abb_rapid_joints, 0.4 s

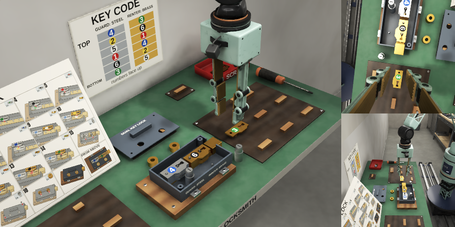R joints -1 35 109 1 35 -59, 756 9 110, 1 1 -100, 86 -51 0, 45. Torso joints 89. Base. Camera 619 887 750, 26 -77 -59, -96 -26 -8
MoveAbsJ [-0.6,35.1,109.0,0.6,35.4,-59.2], vmax, fine, tool0;
g_MoveTo 45.3;
Set_torso [89.3];
Set_base [0.0,0.0,0.0];

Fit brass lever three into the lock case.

MoveAbsJ [2.5,37.3,112.6,-0.6,30.1,-60.9], vmax, fine, tool0;
Set_base [0.0,-0.1,0.0];
